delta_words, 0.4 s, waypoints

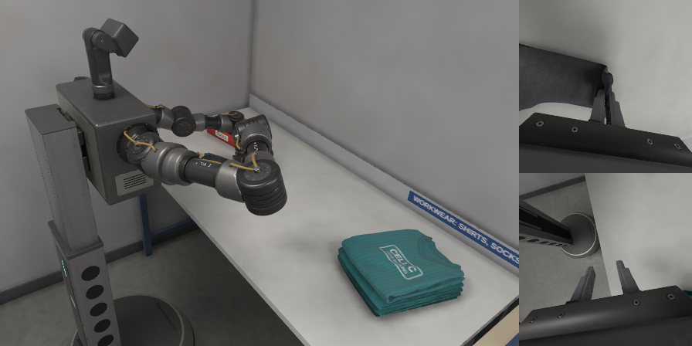R -12 775 1103, -20 94 27, 81 0 58, 39. L -10 1010 1541, 8 98 -19, 27 -20 -94, 5. Base. Camera 1046, 3 53 84, 100 -6 0

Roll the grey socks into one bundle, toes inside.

R away 1 L left 4 up 4 away 16 tipnear 14 tipright 5 close 5 B500500500
